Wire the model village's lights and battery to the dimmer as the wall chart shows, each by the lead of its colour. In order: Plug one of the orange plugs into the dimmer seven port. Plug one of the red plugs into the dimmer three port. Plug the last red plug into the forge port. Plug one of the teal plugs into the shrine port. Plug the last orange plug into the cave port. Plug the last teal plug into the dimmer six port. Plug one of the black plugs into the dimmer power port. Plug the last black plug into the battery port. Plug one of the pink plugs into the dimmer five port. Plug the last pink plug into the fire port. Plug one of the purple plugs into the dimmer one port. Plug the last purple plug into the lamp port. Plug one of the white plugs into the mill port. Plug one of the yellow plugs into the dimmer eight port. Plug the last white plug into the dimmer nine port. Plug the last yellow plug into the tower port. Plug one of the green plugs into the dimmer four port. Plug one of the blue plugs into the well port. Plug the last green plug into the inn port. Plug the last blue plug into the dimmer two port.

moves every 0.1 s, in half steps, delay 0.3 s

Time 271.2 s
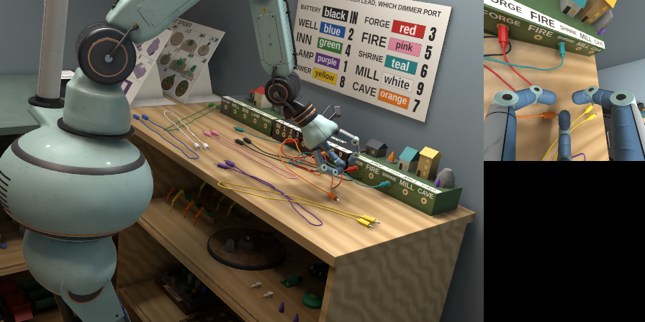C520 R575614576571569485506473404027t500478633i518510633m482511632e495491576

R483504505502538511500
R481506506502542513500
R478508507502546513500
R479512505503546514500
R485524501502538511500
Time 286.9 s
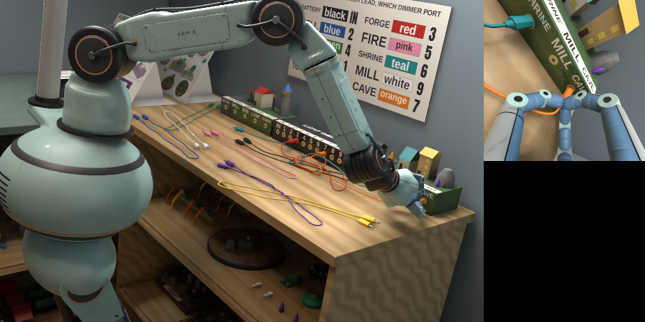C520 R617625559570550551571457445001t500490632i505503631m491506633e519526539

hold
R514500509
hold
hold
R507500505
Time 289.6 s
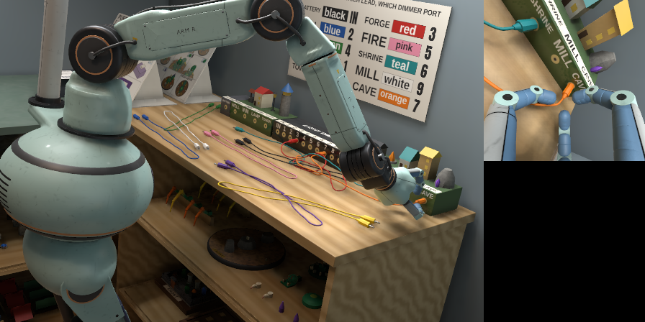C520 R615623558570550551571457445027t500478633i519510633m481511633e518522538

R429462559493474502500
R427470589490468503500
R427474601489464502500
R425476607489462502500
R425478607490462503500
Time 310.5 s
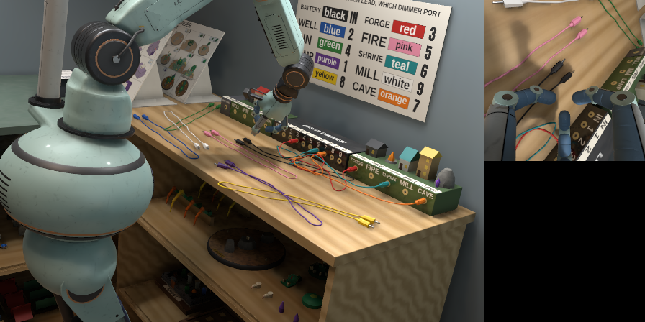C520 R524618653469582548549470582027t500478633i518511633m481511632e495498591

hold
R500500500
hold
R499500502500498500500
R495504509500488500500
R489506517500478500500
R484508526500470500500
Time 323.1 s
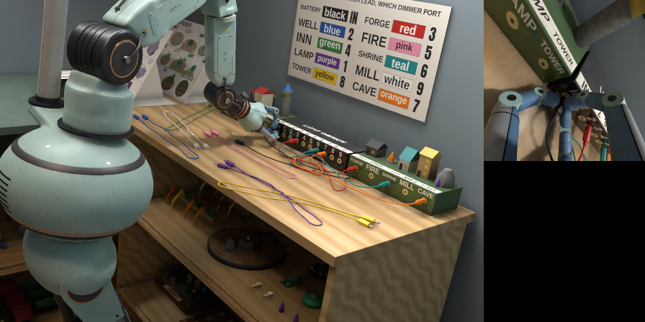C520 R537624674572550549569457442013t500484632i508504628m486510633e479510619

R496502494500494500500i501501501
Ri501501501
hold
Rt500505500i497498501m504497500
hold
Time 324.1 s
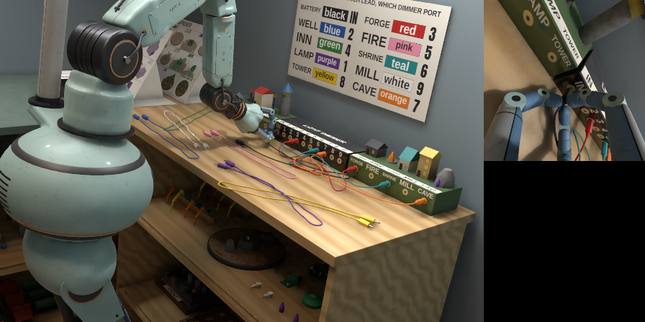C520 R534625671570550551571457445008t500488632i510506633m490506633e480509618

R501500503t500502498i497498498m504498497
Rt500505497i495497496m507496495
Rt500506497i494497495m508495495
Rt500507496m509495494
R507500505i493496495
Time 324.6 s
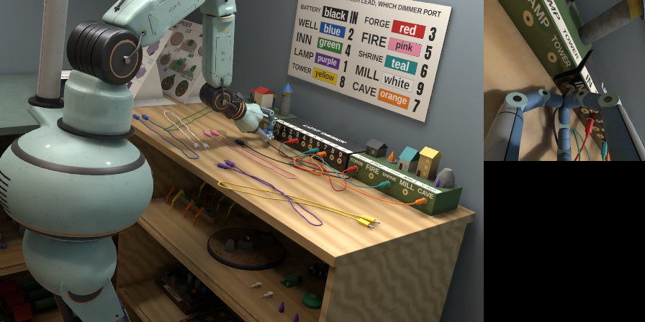C520 R534625671570550551571457445004t500489633i507504633m491505633e479509618

R514500509t500507495m509494493
R517500512
R517500512
R517500512
hold
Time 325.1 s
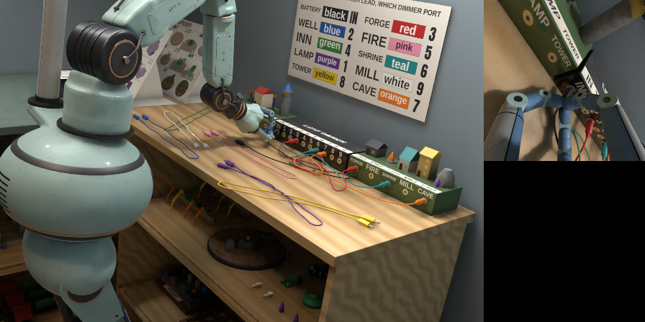C520 R534625671570550551571457445001t500490633i505503631m491506633e480509618

R513500511
hold
hold
R507500505
R502500501t500507496
R500502500t500503498i500500499m505497496
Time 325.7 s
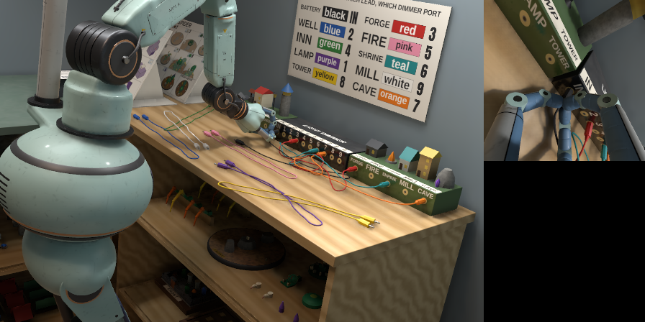C520 R535625672570550551571457445001t500490633i505503630m491506633e480509618

Rt500495500i508505501m496501499
Rt500489501i513508502m491505500
Rt500488501i513507502m489505500
Rt500492500
Rm496502500
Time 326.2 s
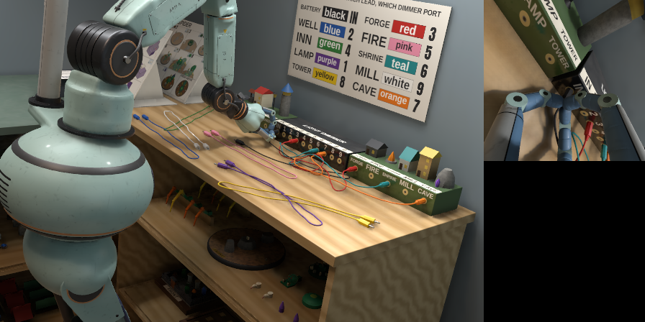C520 R535625672570550551571457445002t500490632i506503630m491506633e480509618

Rt500500499
hold
R498500499
R493498495
R486496491
R481494487
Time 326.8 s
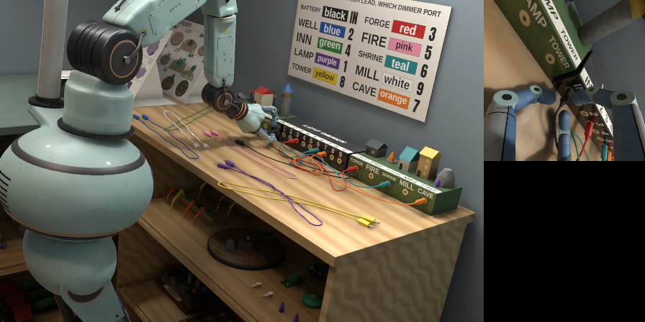C520 R535625672570550551571457445027t500478632i519510633m481511632e480509618

R488494491
hold
R500500500
hold
R498498499
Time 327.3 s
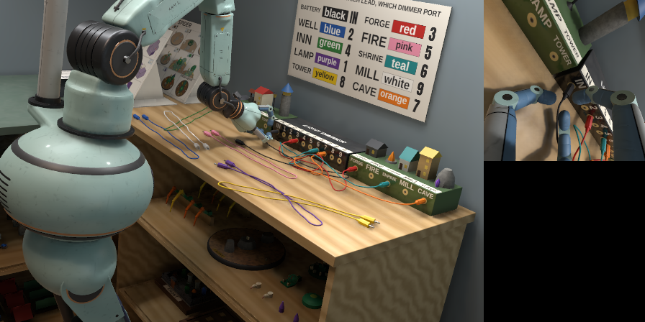C520 R532624670570550551571457445027t500479632i519510633m481511632e479508618

R490490492
R480480484500498500500
R466468475500496500500
R460460469497492501500
R470468472494480500500
R484480475489466500500
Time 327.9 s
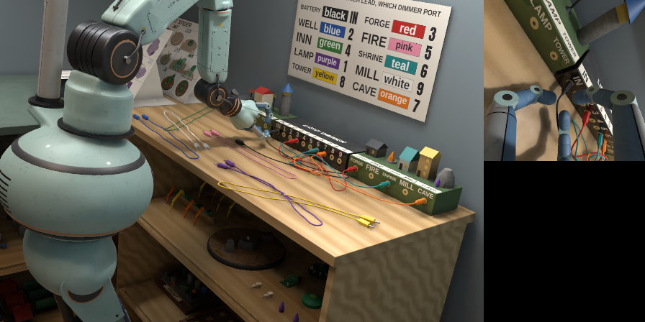C520 R529621667569550552572457445027t500479632i519510633m481511632e477505617

R493490478487454502500
R497494480486450503500
R498498482484450503500
R500498483485450501500
R501498485487452502500
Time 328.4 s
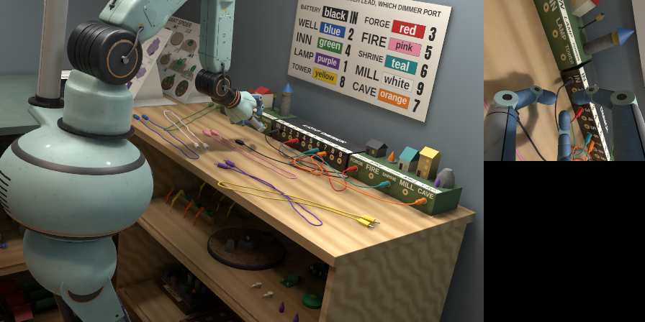C520 R522614661553555565584454471027t500479632i519510633m481511632e478495606

R501500485487454502500
R501502485487456502500
R501502485487458502500
R501500485487458502500
R500500487489460502500
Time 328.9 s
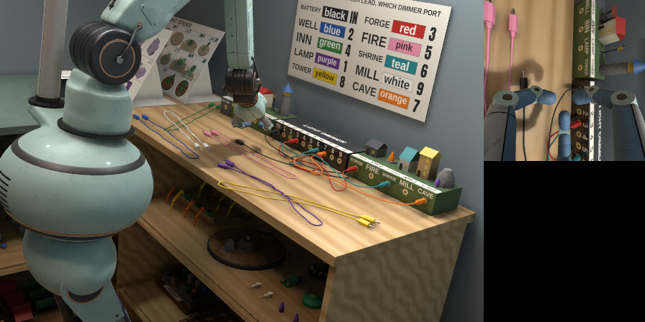C520 R521614657524564573587453512027t500479632i519510633m481511632e485491594

R500502487489458502500
R500502487487458502500
R498504487485454501500
R498504487484452503500
R499506485484448503500
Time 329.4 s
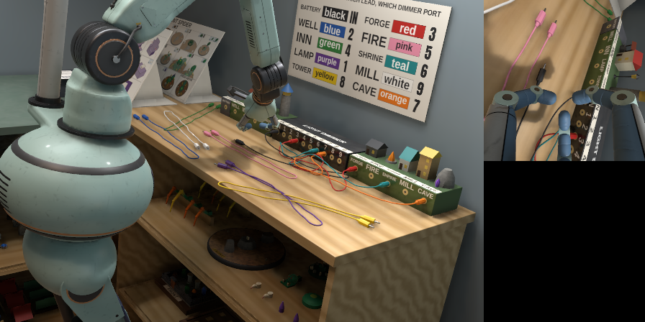C520 R520614653496572570576457549027t500479632i519510633m481511632e490491589

R497510486482448502500
R495524492487458502500
R494536500491472501500
R495534502496486501500
R494526504
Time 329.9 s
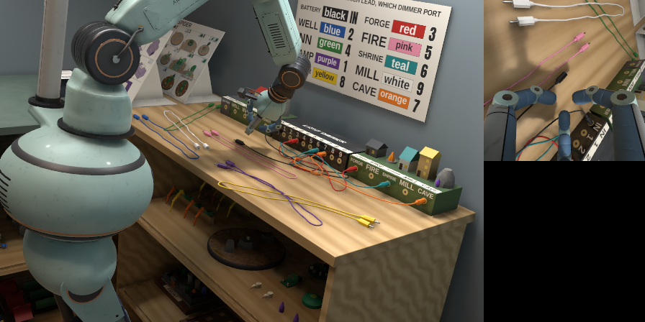C520 R519617649465581548543469585027t500479632i519510633m481511632e494496590

R495514502
R497506501
hold
hold
R491504512500502500500
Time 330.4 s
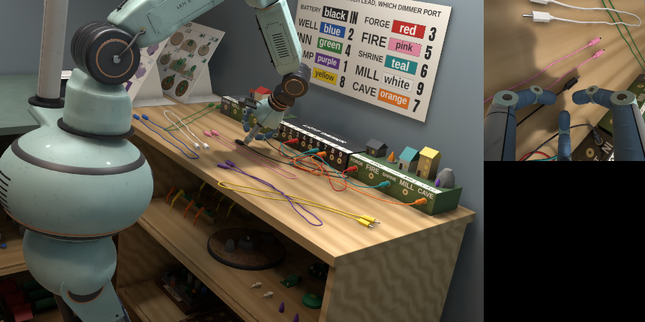C520 R517624649461582542535471589027t500479632i519510633m481511632e497503594

R481508523
R473514528500504500500
R474518531
R481522523500502500500
R491524514
R495522507
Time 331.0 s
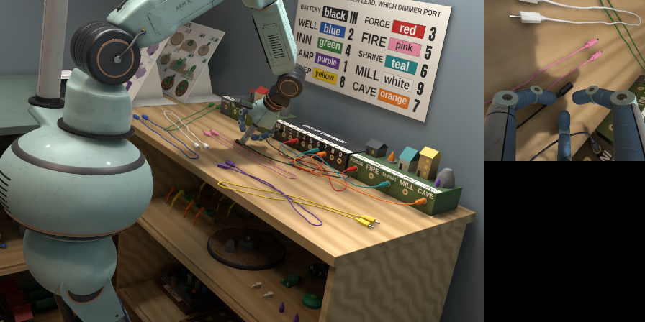C520 R514625653461582543537471588027t500479632i519510633m481511632e496503596

R497518503
hold
R499508502t500499501
hold
Rt500498502
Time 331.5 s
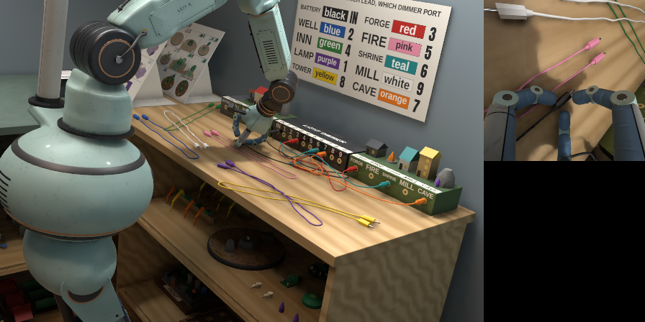C520 R511631657462582543538472588026t500479632i519510633m481511632e496507600

Rt500504502i496498500m504497501
Rt500504501
Ri496498500m504497500
Rt500504500i495498500m504497500
Ri496498500m504497500
Rt500503501i496498500m504497500
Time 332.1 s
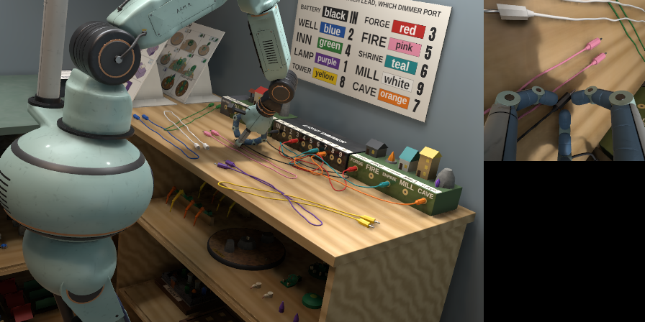C520 R511631657462582542537472588021t500482632i517509633m484510633e496507600

Rt500501501i496497500m502498500
Rt500501499i497498498m502498498
Rt500503498i494497497m505496496
hold
R499504502t500504498i494497497
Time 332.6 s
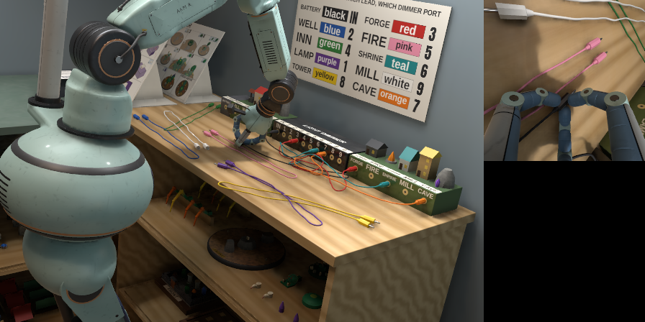C520 R511631657462582542537472588013t500485633i513507633m488508633e496507600

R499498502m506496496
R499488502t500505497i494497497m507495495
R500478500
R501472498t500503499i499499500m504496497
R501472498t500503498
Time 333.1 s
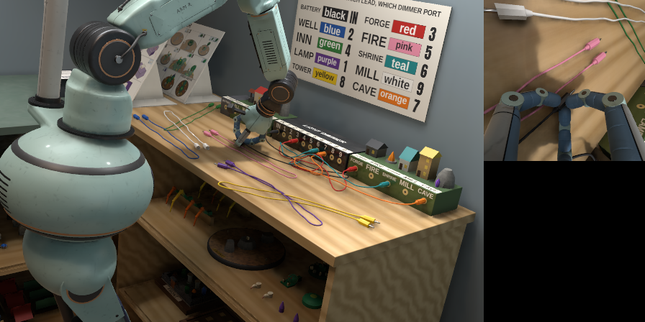C520 R511630657462582543538471588009t500486632i509505630m489508633e496507600

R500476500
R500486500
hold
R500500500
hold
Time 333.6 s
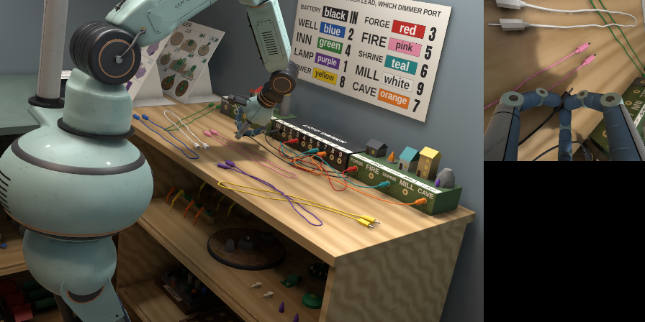C520 R511624657462582543538471588008t500485633i507504630m489508633e493502598

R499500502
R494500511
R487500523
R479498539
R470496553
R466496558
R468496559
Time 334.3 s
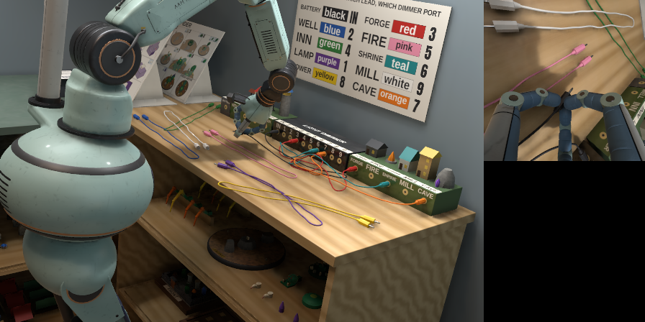C520 R509623660462582543538471588008t500485633i507504630m489508633e492502599

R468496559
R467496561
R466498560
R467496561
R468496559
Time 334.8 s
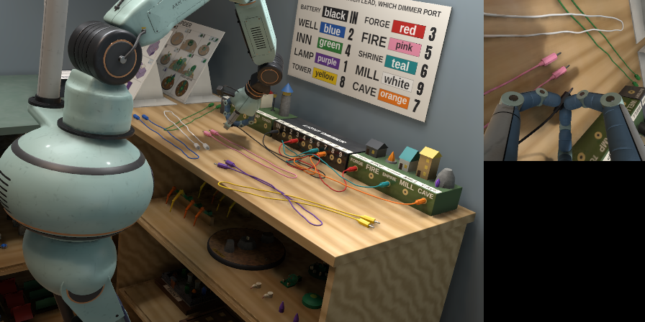C520 R501622675462582543537471588008t500485633i507504630m489508633e487503607

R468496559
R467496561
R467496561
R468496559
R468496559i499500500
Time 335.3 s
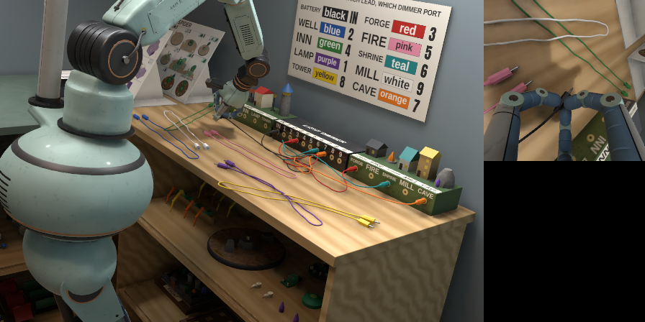C520 R492621689462582543537472588008t500485633i507504630m489508633e481506615

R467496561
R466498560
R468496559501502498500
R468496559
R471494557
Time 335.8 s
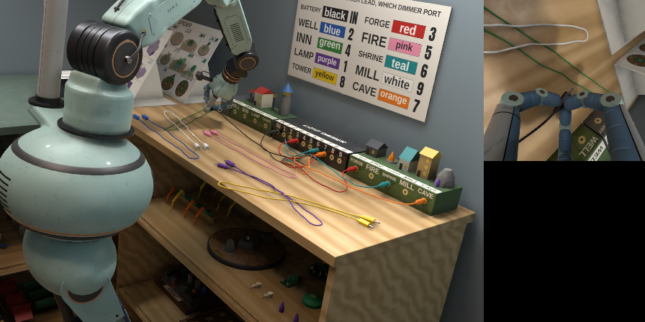C520 R482620707462582543537472588008t500485633i507504630m489508633e475511623

R475494552502500501500
R491486535504504506500
R506482517509508512500
R514486503515516523500
R512494496523524532500
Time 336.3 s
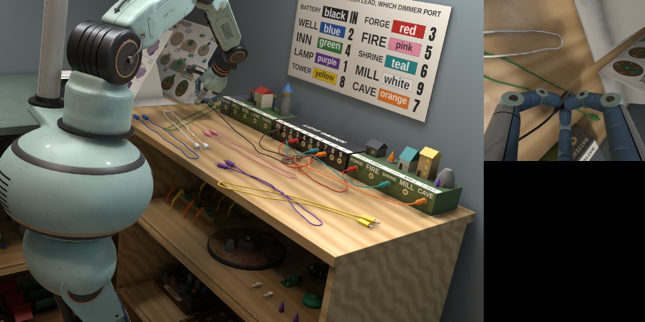C520 R475619722462582543538472588008t500485633i507504630m489508633e470518629

R510500495524530532500t500504498i499500499m504495496
R508502495525534530500i498499499m505495496
R504504495523538525500t500505497i497499498
R506504496521540518500
R503502497517542512500t500503498i500500501m504496497
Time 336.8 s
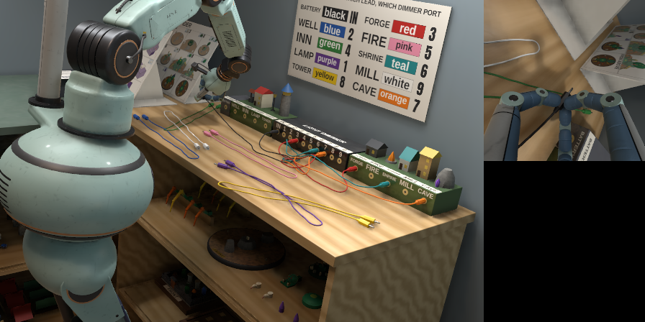C520 R476616725456565561559470575008t500485633i507504630m489508633e474518627

R503500497512542507500
R503500497510542502500
R503502499508542496500t500504498i500500501m504495496
R504502499505540493500i499500499
R503500499502540490500t500505497i498499498m505494495
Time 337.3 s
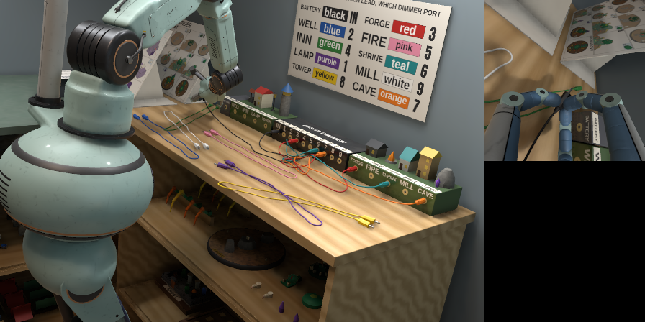C520 R478616725474547584586470542007t500486633i506504629m490508633e473515626

R503500499498540489500
R502500501495540485500i499499499
R503498503493538485500
R502498501492538487500
R502498501491540490500i500500501
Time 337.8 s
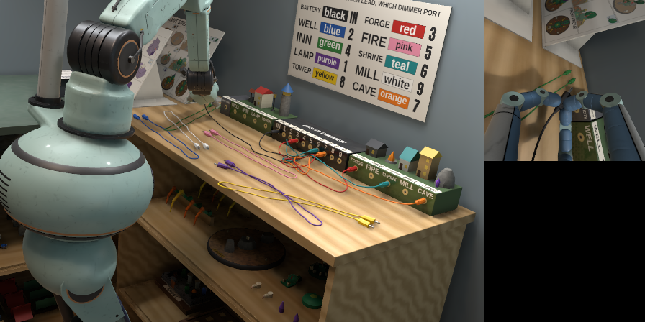C520 R480617724510545589593464508007t500486633i506504628m490508633e463511629

R503498503490540492500
R502498505489538496500
R503498503487538500500
R503498503487538506500
R505498504490538511500
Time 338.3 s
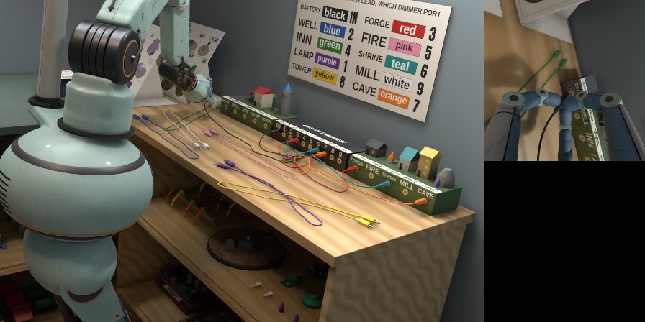C520 R482617723544549575586453480006t500486633i506503628m490508633e451510632

R506498502490538516500
R506498502491536520500
R509504505492532523500m505493495
R514512507494526521500t500504497i501501502m504493496
R521524512496516516500i502502502m503494496
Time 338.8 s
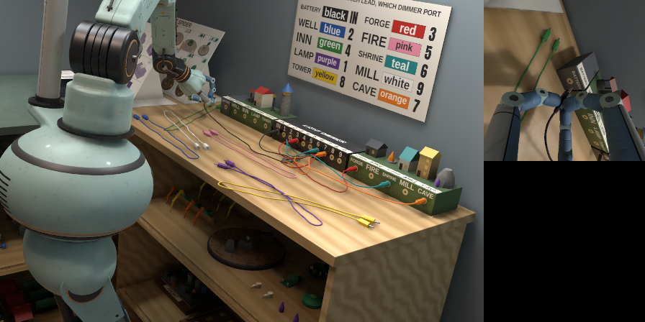C520 R484617723562560550578455457007t500486633i506503629m490508633e444512635

R525530518
R522528516i502501502
R517520512i501500501
R509510505t500503498i501500501m502495497
Rm503494497
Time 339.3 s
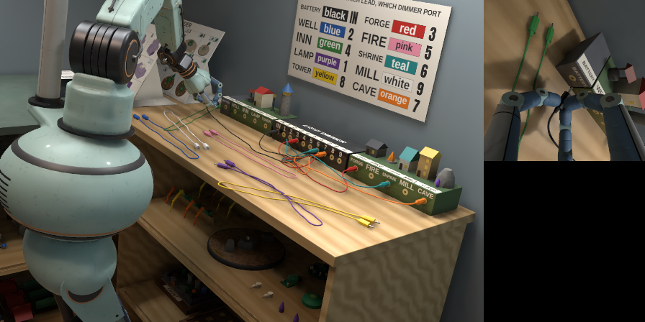C520 R487621725560572535575465444007t500486633i507504629m490508633e446519638

Rt500504498i500499500
hold
R499500502m502495497
R501500504502500501500t500504497i499500499
R504502508503498499500
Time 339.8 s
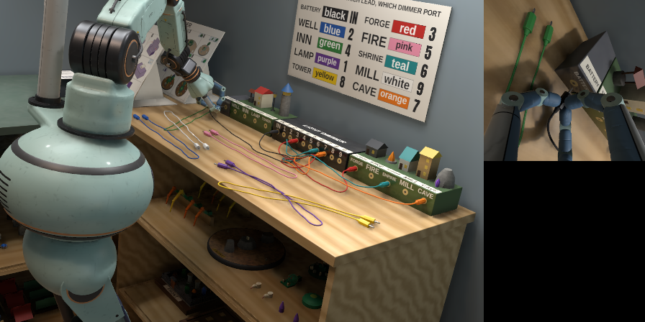C520 R490625727560572535575465444009t500485633i508505631m490508633e447522639

R507502509
R508500507m503494497
R507500505
R505500504501500498500
R501500503505498491500t500503498m502495497
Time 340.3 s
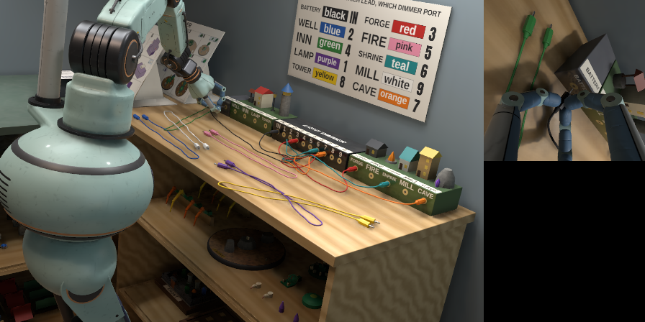C520 R491625728560571536575465444008t500486633i508504630m489508633e447523639

R500500500510496484500i501500501m502496498
R500500500513496481500
R499500502514496479500
R499500502514496479500
R500500500511496481500
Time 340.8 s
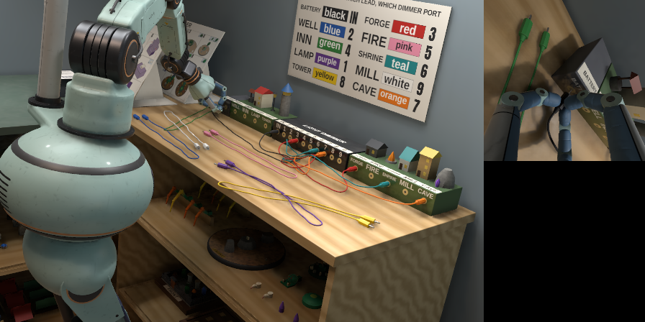C520 R492625729564566540574462444009t500485633i507504630m489507633e447524640

R500500500509498488500
hold
hold
hold
hold
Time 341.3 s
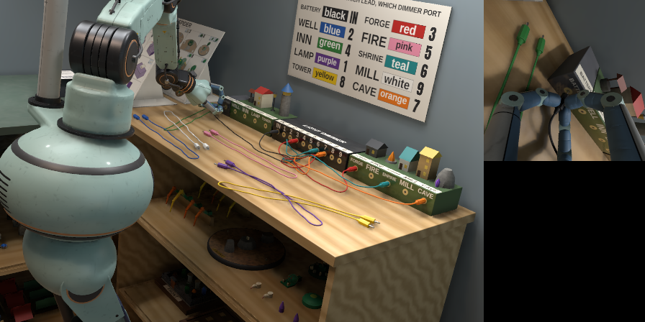C520 R492624729572550548569457442009t500485632i508504631m488507633e445527641

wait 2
Ri499500499m505496496
hold
R503500503
R505500504
R505500504m505496496
R507500505t500504498i498499499m506495496
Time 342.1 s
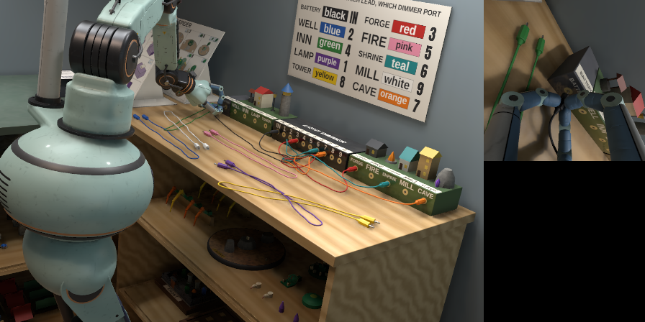C520 R492624729572550549569457442009t500485632i508504630m488508633e445527641

R507500505m507495495
R507500505t500505497i497498498m508494494
Rt500506497i497498498m509494494
Ri496498497m510493493
hold
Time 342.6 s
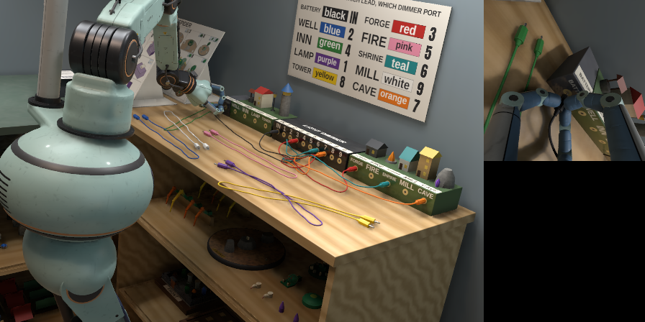C520 R493624730572550548569457442008t500486632i506504629m489508632e445528641

hold
hold
hold
R505500504
R507500505
hold
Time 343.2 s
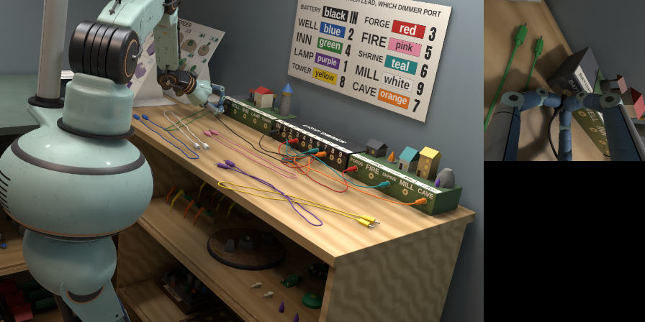C520 R493625730572550548569457442007t500486632i506504629m489508632e445528641

R505500504
hold
hold
R502500501t500505497i498498499m507495495
R500498500t500502499i499499499m503498498
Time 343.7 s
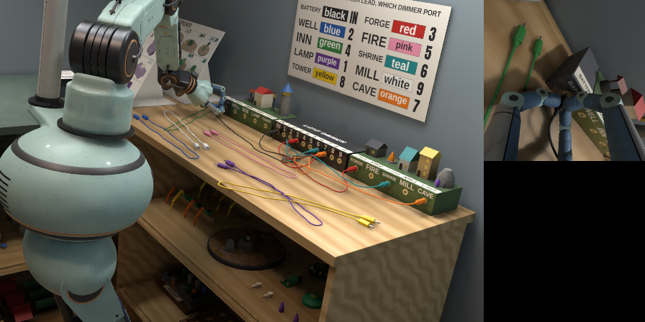C520 R494625730572550548569457442007t500486632i506504629m489508633e445528641

Rt500499500i501501500m499500500
R500500500t500497500i502502500m497501500
hold
Ri502501500
Rt500501500
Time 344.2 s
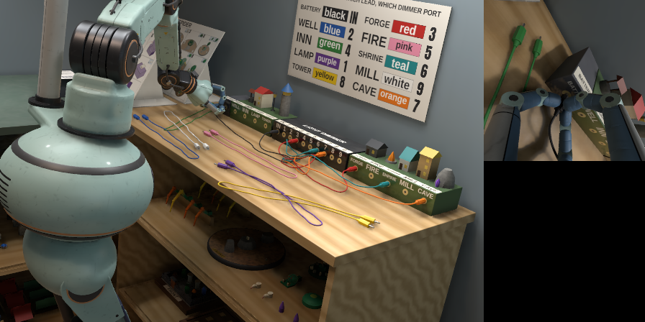C520 R494624730572550549569457442008t500485632i506504628m488509633e445528641

R498500499t500501500
R491500495
R485500488500498500500
R485502488500494500500
R490504492498492499500i503501501
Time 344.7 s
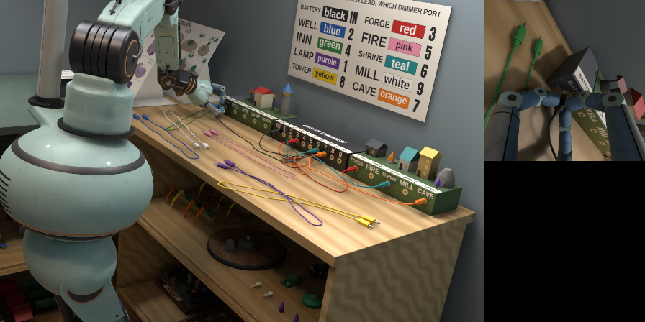C520 R493625730572550549569457442012t500484632i508505629m486509633e445528641

Ri504502503
R498500499i505502503m500499500
Ri504502503
Rt500505500i498499502m504497500
hold
